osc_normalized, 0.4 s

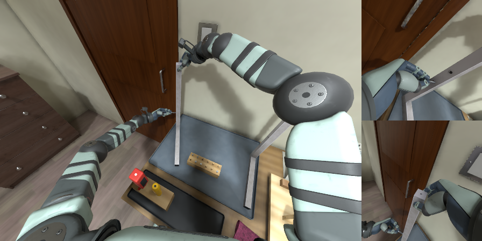R 678 70 452, 6 59 -80, 99 6 11, 7, tips 13 29 103, 12 61 104, 5 38 53, -8 36 47. L 678 131 162, 1 -100 0, -97 -1 25, 0, tips 13 -33 103, 20 -42 105, 5 -42 104, -9 -36 47. Base. Head 6 48. Camera 133 9 701, 67 6 -74, 10 -100 0

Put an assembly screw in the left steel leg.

[0.000, 0.000, 0.000, 0.000, 0.000, 0.000, 1.00, -0.006, -0.002, 0.001, 0.000, 0.000, 0.000, 0.000, 0.000, 0.000, 0.000, 0.000, 0.000, 0.007, -0.095, -0.003, 0.000, 0.000, 0.000, 1.00, 0.000, 0.000, 0.000, 0.000, 0.000, 0.000, 0.000, 0.000, 0.000, 0.000, 0.000, 0.000, 0.000, 0.000, 0.000, 0.000, 0.000]
